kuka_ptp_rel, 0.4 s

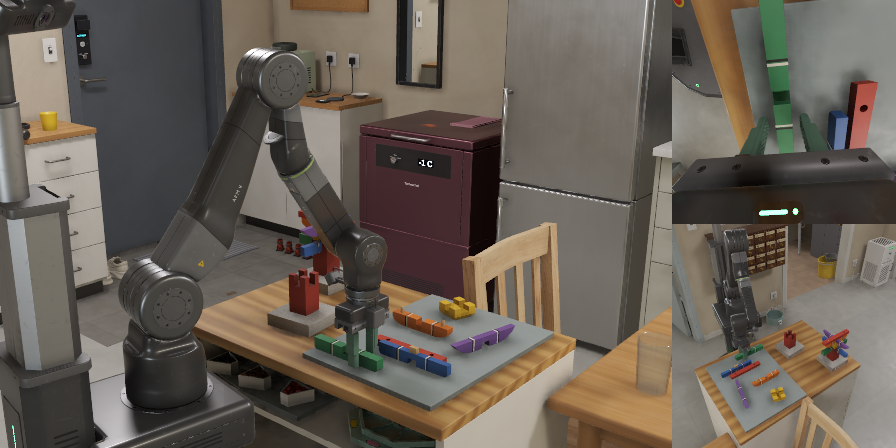R joints 5 39 108 0 32 76, 438 -97 29, 0 0 -100, 99 16 0, 42. Torso joints 460. Base. Camera -535 -1278 770, 58 76 -29, 79 -61 -1

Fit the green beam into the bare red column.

PTP_REL {A1 0.02, A2 0.15, A3 -0.16, A4 0.01, A5 0.06, A6 -0.03}
GRIP(8.8)
